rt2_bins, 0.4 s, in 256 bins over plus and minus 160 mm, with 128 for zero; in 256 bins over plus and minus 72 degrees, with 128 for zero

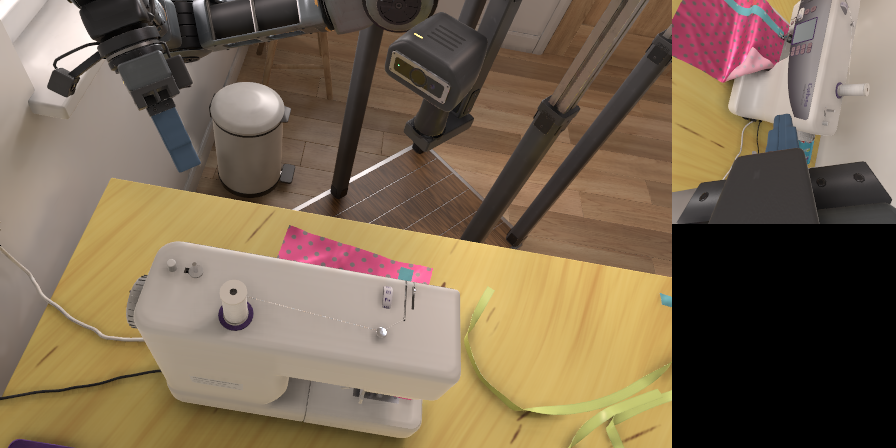R 748 105 1093, -1 71 -70, 18 69 70, 0. Camera 894 507 1582, -41 -38 -83, -79 60 12

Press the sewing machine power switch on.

0 154 94 83 121 165 98 255
